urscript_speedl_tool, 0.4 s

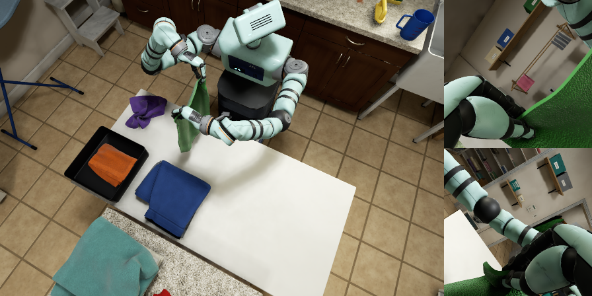R -68 773 584, 19 89 -40, 82 -37 -44, 0, tips 13 33 105, 18 42 105, 3 39 104. L -146 771 429, -66 71 25, 63 71 -31, 0, tips 13 -34 106, 18 -45 106, 4 -43 106. Base. Camera 2014, 1 93 37, 100 -1 0

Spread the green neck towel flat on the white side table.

speedl(in_tool([0.002, -0.002, 0.006, 0.02, 0.01, -0.01]), a=5) # right
rq_move(255) # right
set_thumb([0.000, 0.000, 0.000]) # right
set_index([0.000, 0.000, 0.000]) # right
set_middle([0.000, 0.000, 0.000]) # right
speedl(in_tool([-0.001, 0.005, 0.006, 0.00, 0.00, 0.00]), a=5) # left
rq_move(254) # left
set_thumb([0.000, 0.000, 0.000]) # left
set_index([0.000, 0.000, 0.000]) # left
set_middle([0.000, 0.000, 0.000]) # left
set_base([0.000, 0.000, 0.000])
